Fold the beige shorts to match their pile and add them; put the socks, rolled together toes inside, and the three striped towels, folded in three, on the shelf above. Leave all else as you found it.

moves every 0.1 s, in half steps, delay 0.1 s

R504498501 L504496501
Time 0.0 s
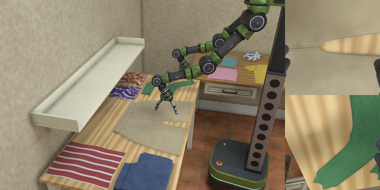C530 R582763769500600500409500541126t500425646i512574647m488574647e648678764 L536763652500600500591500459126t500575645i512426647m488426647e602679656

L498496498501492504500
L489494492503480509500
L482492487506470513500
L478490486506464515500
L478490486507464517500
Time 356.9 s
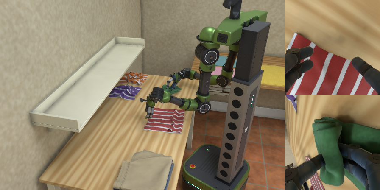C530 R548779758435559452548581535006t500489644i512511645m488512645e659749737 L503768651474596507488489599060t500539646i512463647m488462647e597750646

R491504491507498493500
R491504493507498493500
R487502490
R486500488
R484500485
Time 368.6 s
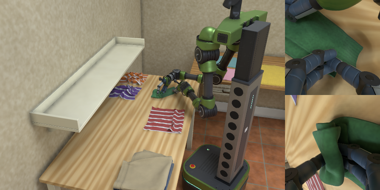C530 R528780743444566450549575544006t500489644i512511645m488512645e645746741 L563783756457568559553466578000t500499642i512498645m488498645e602747627

hold
hold
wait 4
R498498500
hold
hold
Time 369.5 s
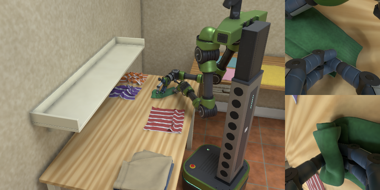C530 R527780742445566449548575545006t500489644i512511645m488512645e643745742 L563783756457568559553466578000t500499642i512498645m488498645e602747626

R500500498
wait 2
L507490495500498498500
L509480491499496494500
L512472488499494494500
R502500498502502500500 L512470486497494491500
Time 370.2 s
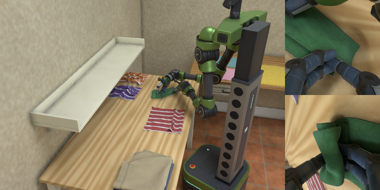C530 R526780742445566449548575545006t500489644i512511645m488512645e643745742 L564781755457569558551465579000t500499642i512498645m488498645e602747626

R508500501505506497500 L519468479492490485500
R512498504507508493500 L525466471487486478500
R510496502510506489500 L528464464482484471500
R503496496512504486500 L528464462480482471500t500485491i500514493m500513493
R497494493515502484500 L528464462481482469500t500491495i500508496m500508496
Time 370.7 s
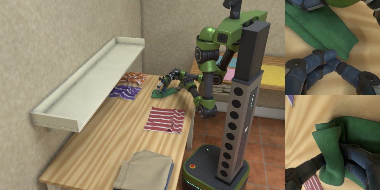C530 R528780742447572455554569547006t500490644i512512645m488513645e645746740 L569773748465581546536466587000t500500642i512498645m488498645e602747624

R495494495515500482500 L520464461480480471500t500494496i500506497m500505497
R498494498519500479500t500503498i500497499m500497499 L486468449478484472500t500500499i500500499m500500499
R502496500522500477500t500496501i500503501m500502501 L447472435476488474500t500512501i500491501m500491501
R504496503522500477500t500490502i500508501m500507501 L422474427473490476500t500519503i500484502m500484502
R506496503519500479500i500507501m500506501 L413474424473492476500t500518503i500485502m500485502
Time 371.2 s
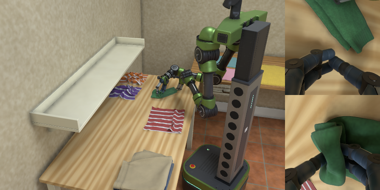C530 R527780742458584465564554555010t500487644i512513646m488514646e643745740 L566767737478593530520474595000t500506643i512493646m488493645e603747626

R506496503515500480500t500488501i500509500m500508500 L411474424471492475500
R506498503513500484500t500495500i500504500m500504500 L409476423473492478500t500505500
R506498503512500486500t500494500i500506500m500506500 L413484424480492487500t500510500i500490500m500490500
R506496503512500488500 L419492423486492496500t500510500m500490500
R508496503510500489500t500495500i500506500m500506500 L423500421492492501500t500507500m500492500
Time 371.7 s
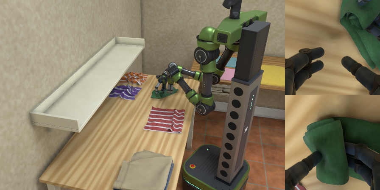C530 R529780743471592475570539560031t500475645i512523646m488523647e639744740 L546763720492599512510489599031t500525645i512477647m488477647e602749640

R508496503507500491500 L423502421493492503500
R508498503507500493500t500495500i500506500m500506500 L423502421493494503500m500500499
R507500505507500493500i500504500m500504500 L423502421493494503500
R507500505505500493500t500494500i500506500m500506500 L423502421495494503500
R506498503505500493500t500496500i500504500m500504500 L423502421495492503500
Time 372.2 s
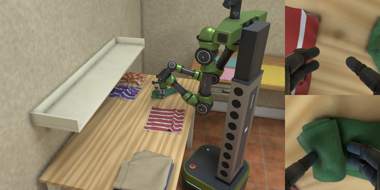C530 R530780744477596481572529562046t500468646i512531646m488531647e637744740 L527763700490599507505493600040t500530645i512472647m488472646e600750645

R506490501t500495500i500505500m500505500 L423502421493492503500
R504484501 L425502420493492503500t500504500i500496499m500495500
R504480503 L433502411495490505500t500510500i500490499m500489500
R504478503502500498500t500497500i500503500m500503500 L443502400497488508500t500509500
R500470498507500491500 L450502391497488508500
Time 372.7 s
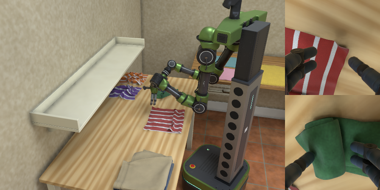C530 R531777745479596483573527563056t500463645i512536646m488536647e636743740 L512764683488599504499496600052t500535645i512466646m488466646e594750647

R495464493515500484500 L453504387495486509500
R490458488519500479500 L455506388495486507500
R488460488520500477500 L453506387495486507500
R488468488520500475500 L453504387497486508500
R486476486522500475500 L453504387497486510500
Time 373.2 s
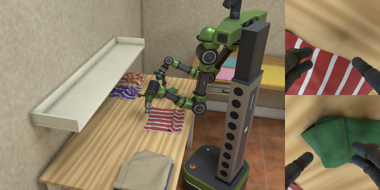C530 R529770743493600494575509565060t500461645i512538646m488537647e629740739 L500765658482598500489498599060t500539645i512462646m488462646e590749646

R486480486522500475500 L454504390495486509500
R486482486522500477500 L455502396495488507500
R491488491515500484500 L471500427497492506500
R497492495507500491500
L499498492498498502500
